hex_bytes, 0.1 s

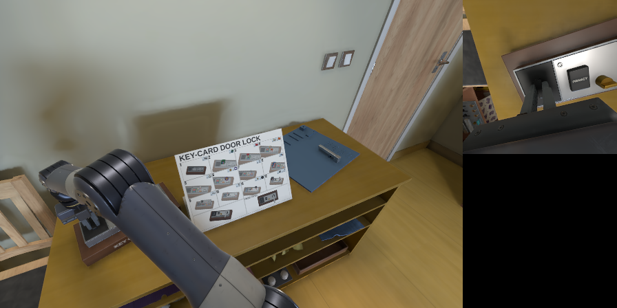R -460 644 414, 0 100 0, 79 0 62, 13. Base. Camera 734, 0 64 77, 100 0 0

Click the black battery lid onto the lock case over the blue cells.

7FB8017FC800800800BF7800800800
